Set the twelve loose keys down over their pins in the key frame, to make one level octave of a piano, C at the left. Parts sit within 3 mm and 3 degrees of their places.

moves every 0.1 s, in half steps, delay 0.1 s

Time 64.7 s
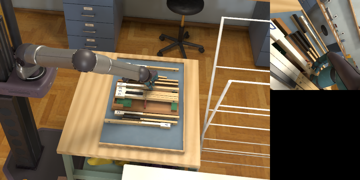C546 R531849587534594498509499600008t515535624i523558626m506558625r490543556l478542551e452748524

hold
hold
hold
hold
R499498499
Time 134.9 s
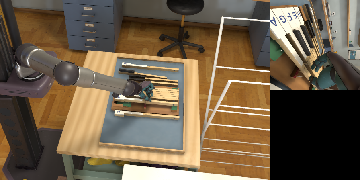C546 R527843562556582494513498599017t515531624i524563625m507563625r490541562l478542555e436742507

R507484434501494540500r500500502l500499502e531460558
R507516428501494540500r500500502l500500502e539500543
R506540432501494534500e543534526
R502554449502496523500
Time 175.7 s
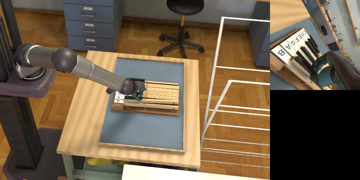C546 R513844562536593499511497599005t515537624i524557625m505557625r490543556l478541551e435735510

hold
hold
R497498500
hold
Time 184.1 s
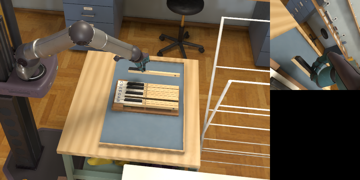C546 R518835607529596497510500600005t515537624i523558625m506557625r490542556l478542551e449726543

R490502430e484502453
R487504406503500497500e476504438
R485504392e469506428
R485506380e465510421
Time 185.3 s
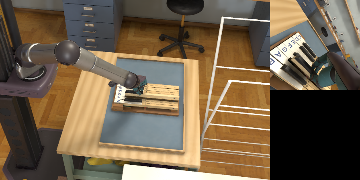C546 R514839568531595499509497600005t515537624i523558625m506557625r490542556l478542551e438731517

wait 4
R499498501
hold
hold
R497504503500500497500
R497510503502498496500
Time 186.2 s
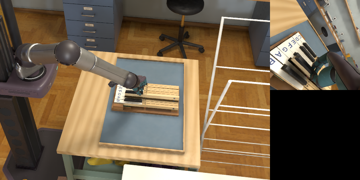C546 R514840568531595499510498600005t515537624i523558625m506557625r490542556l478542551e438731517

R497512503
R497510500500500497500t501520492i498489495r499501499
R497510500499500496500
R496510501
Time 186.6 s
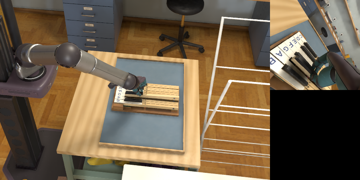C546 R514842569533594500509497600005t515537624i523558625m506557625r490543556l478542551e438733515

R497510500
R497510500
hold
hold
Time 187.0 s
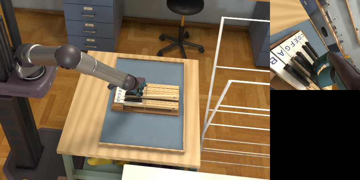C546 R514844569534594500509497600005t515537624i523558625m506557625r490543556l478542551e438734515

hold
hold
R497502500497500494500
R496506501496498490500
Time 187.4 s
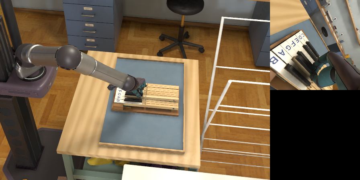C546 R514844569535594499509498600005t515537624i523558625m506557625r490543556l478542551e438735514

R494506500496498490500
R496506501
R497504500499500496500
R497506500500500497500
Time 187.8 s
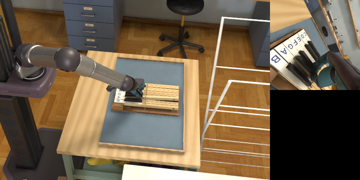C546 R513845569539592498508499600005t515537624i523558625m506557625r490543556l478542551e438736513

hold
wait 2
Rt501516494i499492497m500491495
R499498501t500505498i500497499m500497498
Rt500499500i500501500m500501500
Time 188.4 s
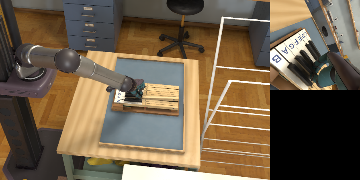C546 R513846569540592498508499600006t515537624i523558625m506557625r490543556l478542551e438737512

Rt500497500i500503500m499503500
hold
Ri500502500m500502500
R499496499
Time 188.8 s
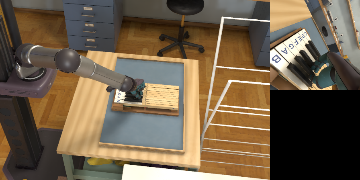C546 R513846569540592498508499600011t515534624i523560624m506560625r490543556l478542551e438737512

R499484499
R497472500
R499462501t500499500m500501500r500499501l500499501
R499462501r500499502
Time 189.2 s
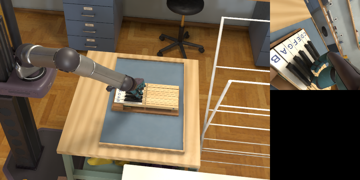C546 R513843569540592498508499600012t515534624i523561625m506561625r490543556l478542551e436734513

R499472501t500498500m500501500r500498506l500499504
Ri501501501r500499504
R497494500r501498504l501499506
Rr500499505
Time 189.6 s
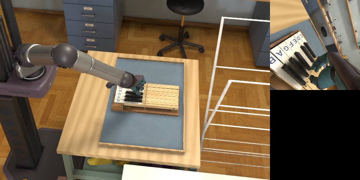C546 R513839569540592498508499600015t515532624i523562625m506562625r490541561l478540554e435731514

Rl501499504
R497496500t500493501i500506500m500507500r500501503
R487486498500504500500t500483501i500517500m500518500r500500502
R471472494499508501500r500500501
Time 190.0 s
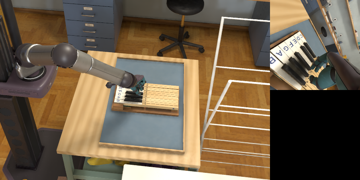C546 R513839569540592498508499600021t515529624i524565626m506565625r490540565l479539559e434731514

R447448489500514503500
R426426484500518503500m500503500
R412410481500522506500
R405406482500524506500
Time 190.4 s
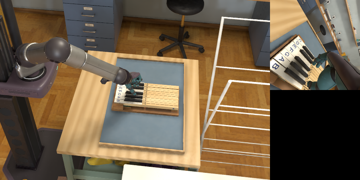C546 R504829567538592495516499599049t514515625i524579626m506579625r490540566l479539559e422718514

R405406482500524506500
R409412483500524506500e383408559
R426430487500520506500e402426562
R445450491500514506500
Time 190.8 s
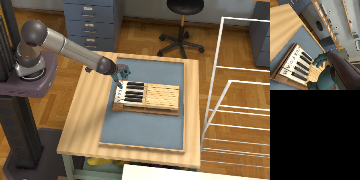C546 R488813563534593489531500595049t514515625i524579626m506579625r490540566l479539559e402702523

R468472494
hold
R496496498
R500500500500500500500
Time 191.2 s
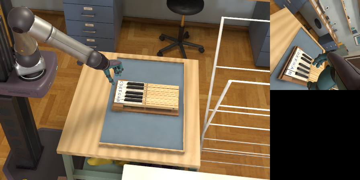C546 R482808562532594487535501594049t514515625i524579626m506579625r490540566l479539559e396699527

hold
hold
R497498500
hold
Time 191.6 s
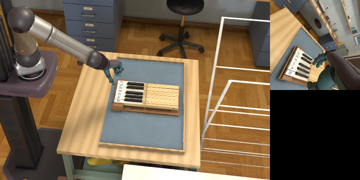C546 R483809562532594487535501594049t514515625i524579626m506579625r490540566l479539559e397699527

hold
hold
hold
hold
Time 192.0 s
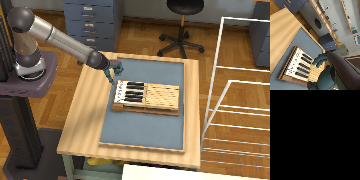C546 R482808562532594487535501594049t514515625i524579626m506579625r490540566l479539559e396699527

hold
hold
hold
hold
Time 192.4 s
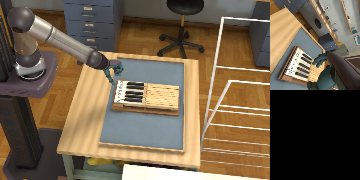C546 R482808562532594487535501594049t514515625i524579626m506579625r490540566l479539559e396699527

done
